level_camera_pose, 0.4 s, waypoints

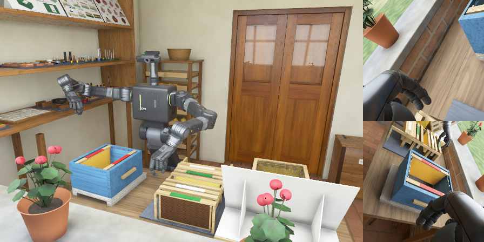R -664 414 1626, 0 100 0, 74 0 -67, 28, tips 15 25 124, 23 67 126, 7 68 125, -10 40 66, -21 39 59. L -101 570 1116, -4 100 -4, 81 5 58, 27, tips 15 -26 124, 24 -68 126, 6 -68 125, -10 -40 66, -21 -40 59. Base. Camera 785, 0 27 96, 100 -1 0
R334603656500600500574500433028t500500500i500500500m500500500r500500500l500500500 L475642529496600496581505558027t500500500i500500500m500500500r500500500l500500500 B500500500

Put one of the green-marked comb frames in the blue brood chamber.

Rl499500499 L502648505498600495541505591027m500501500l500500499
